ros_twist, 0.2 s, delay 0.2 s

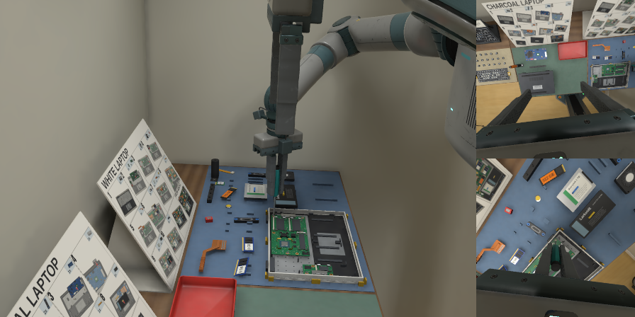R 435 -395 98, 0 0 -100, -87 -49 0, 19. L 486 193 513, 0 0 -100, 0 -100 0, 128. Base. Camera 550 908 736, -1 -92 -39, -100 -1 3

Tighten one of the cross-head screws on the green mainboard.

right_twist: {linear: {x: 0.000, y: 0.003, z: 0.002}, angular: {x: -0.01, y: 0.01, z: 2.13}}
right_gripper: {position: 0.000}
left_twist: {linear: {x: 0.000, y: 0.000, z: 0.000}, angular: {x: 0.00, y: 0.00, z: 0.00}}
left_gripper: {position: 0.128}
cmd_vel: {linear: {x: 0.000, y: 0.000}, angular: {z: 0.00}}
